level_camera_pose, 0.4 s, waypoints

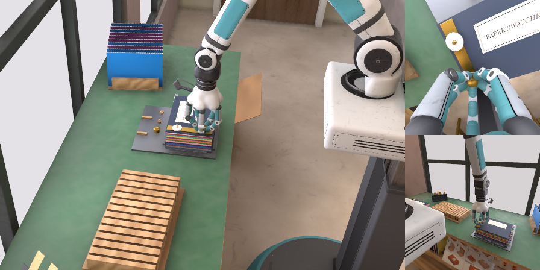R 57 979 1311, -1 100 0, 99 1 14, 16, tips 0 -16 146, 16 -5 145, 10 13 146, -9 14 145, -16 -4 146. Base. Camera 1076, 4 61 79, 100 -6 0
R514745578499600500599501514016t500500500i500500500m500500500r500500500l500500500 B500500500

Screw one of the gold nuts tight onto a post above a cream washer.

R514744578500600500600500496001t500507496i493502497m492492494r504495496l509501495
